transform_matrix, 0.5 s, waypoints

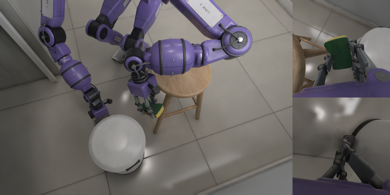R 590 116 77, 25 34 -91, 44 79 42, 0. L 497 355 420, 22 41 -89, 97 -16 16, 49. Camera 775 450 1146, -39 -17 -91, -44 90 3
right matrix: -0.863 0.438 0.253 0.590 0.503 0.794 0.341 0.116 -0.051 0.422 -0.905 0.077; gripper: 0.000
left matrix: 0.079 0.973 0.218 0.497 0.899 -0.164 0.406 0.355 0.431 0.164 -0.887 0.420; gripper: 0.049

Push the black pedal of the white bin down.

right matrix: -0.863 0.438 0.253 0.602 0.503 0.794 0.341 0.137 -0.051 0.422 -0.905 0.072
left matrix: 0.079 0.973 0.219 0.498 0.899 -0.164 0.406 0.355 0.431 0.164 -0.887 0.420; gripper: 0.047
